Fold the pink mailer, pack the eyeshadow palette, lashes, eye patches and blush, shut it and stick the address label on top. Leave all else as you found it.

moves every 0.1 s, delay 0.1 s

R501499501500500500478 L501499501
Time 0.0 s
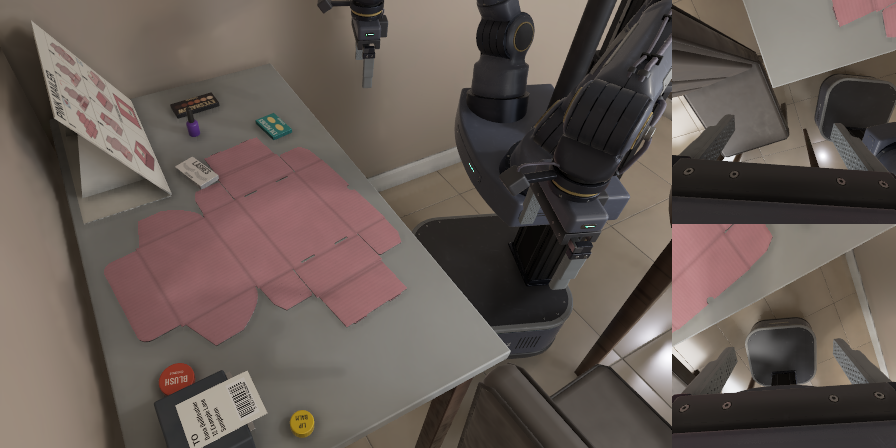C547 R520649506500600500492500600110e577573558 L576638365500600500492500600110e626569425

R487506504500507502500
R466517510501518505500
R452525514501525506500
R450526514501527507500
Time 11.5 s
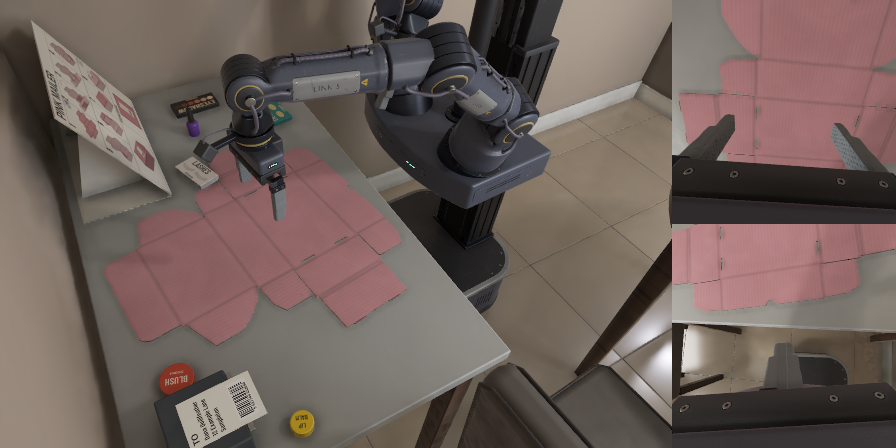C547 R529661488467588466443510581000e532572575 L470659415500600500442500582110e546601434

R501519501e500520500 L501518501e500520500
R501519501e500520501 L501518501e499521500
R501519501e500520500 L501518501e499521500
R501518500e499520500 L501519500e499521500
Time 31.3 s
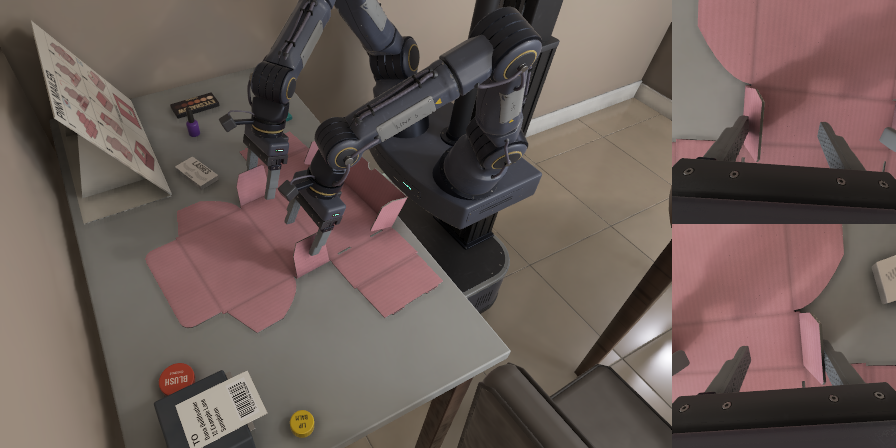C547 R463686450485595474445513583070e504605534 L486686416470595496445486582072e572598443

R506509492498497483500 L494510510517503495500
R508510490499497483500 L494510511515503495500
R507512492499497485500 L495511509513503496500
R505512494499497489500 L496511507511503497500
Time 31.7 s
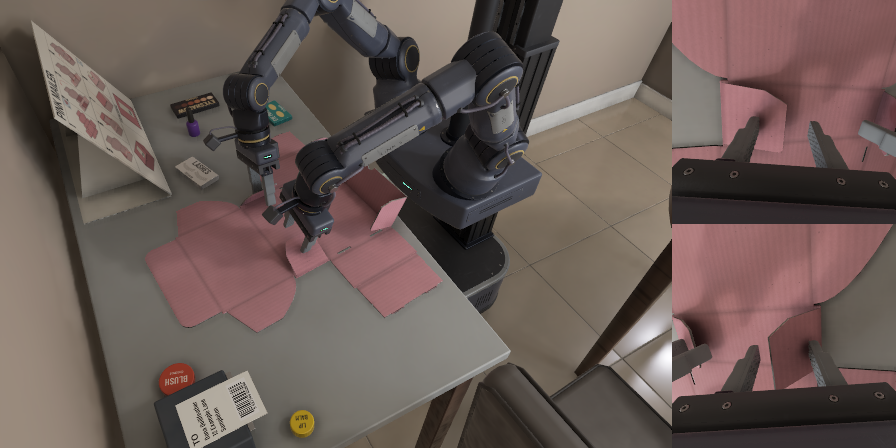C547 R465691446511595472447529580055e494614531 L483691420478595521447471580055e565605435

R503508497499498494500 L499507504506502499500
hold
hold
R497492507506499502500 L504494496497501495500
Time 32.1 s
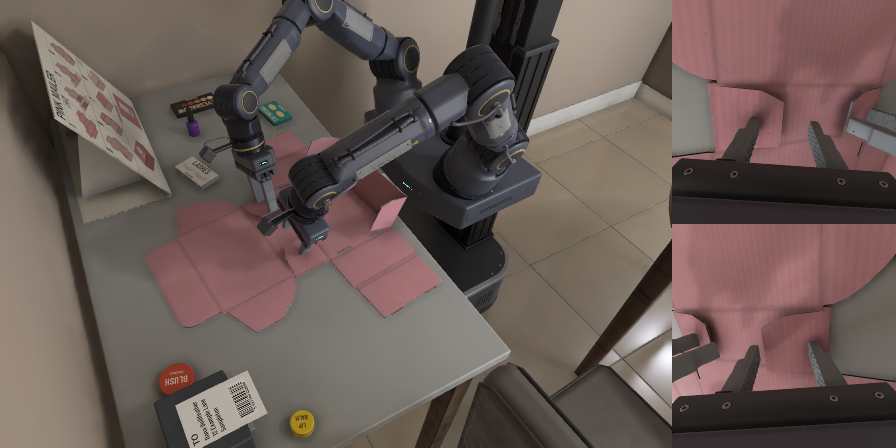C547 R466693445519594472448534578055e490619530 L483693421481594528448466578055e561609432

R492483514512499503500 L508486489493501490500
R487484520515499503500 L513484482491501487500
R486490523517499502475 L516489480492501486500
R489497519516499500500 L514491486494501490500
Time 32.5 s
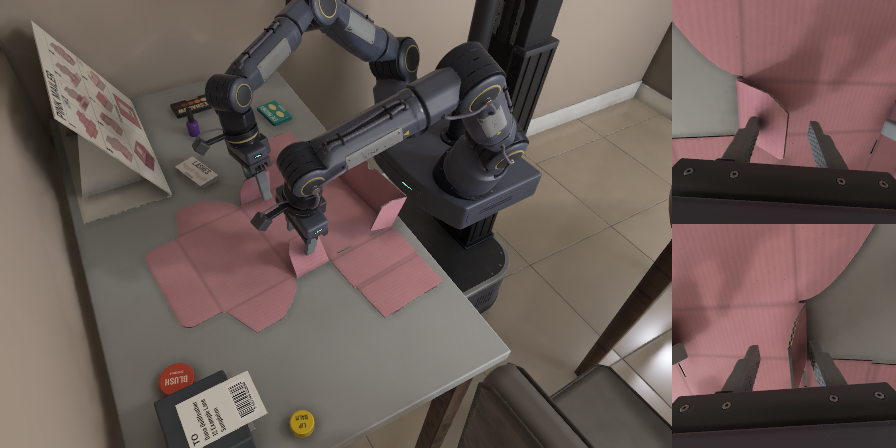C547 R461688453516598493446515583055e492621524 L488688414499598517445485582055e557609435

R494503513513499498500 L512490496496501495500
R496505512512499498500 L511489500497500497500
R496505511511499498460 L510489502498500497500
R498503506506500498468 L510489502498500497500
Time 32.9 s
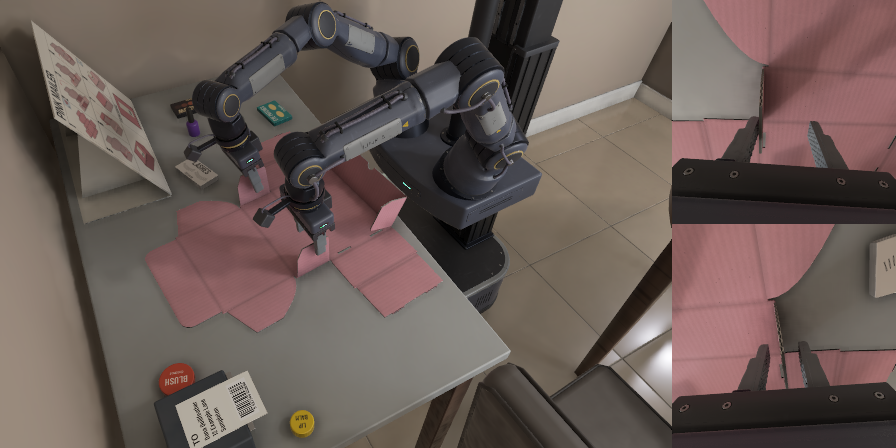C547 R459689458519597511444501583018e492629516 L492683412505599513445492583055e559607437

R500501503502500499500 L511489502498500497500
L510490502498500498500
R500500502500500501500 L510491502498500498500
R502499502496500507500 L512493504498500497500
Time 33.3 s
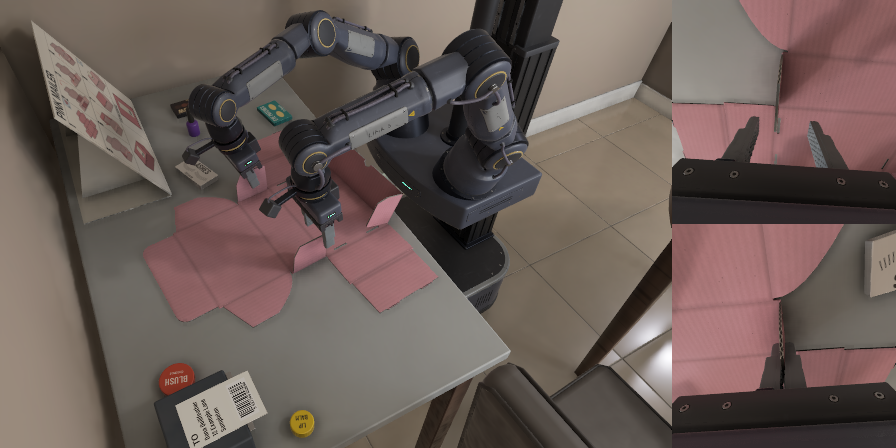C547 R459689458520597513444500583002e491630515 L496680413508599510444496583055e561605438

R503497503492500513500 L512497506498500497500
R505496504490500515500 L508498505
R505496505489500515500
R505496505489500515500e514470530
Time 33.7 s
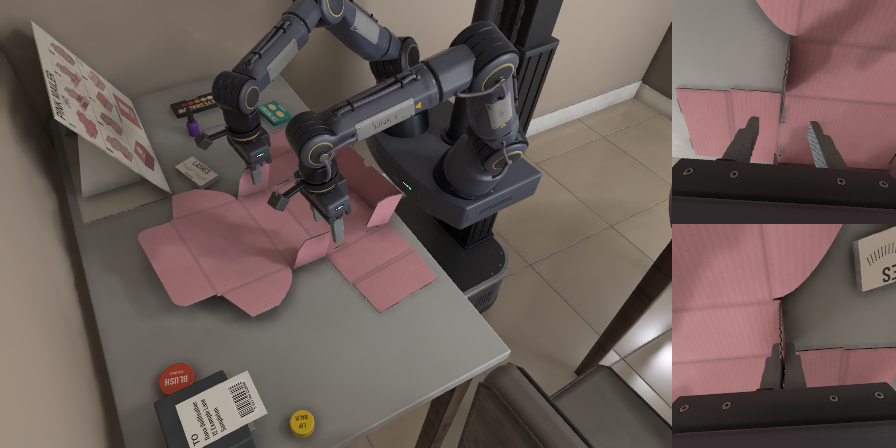C547 R460688459502600502445500583002e496617524 L500678414511599508444500583055e564603440

R505497504490500516500
R506497504490499516500
R506497504489499516500 L501501501500500499480
R506498505489500515500 L502507502502500496500
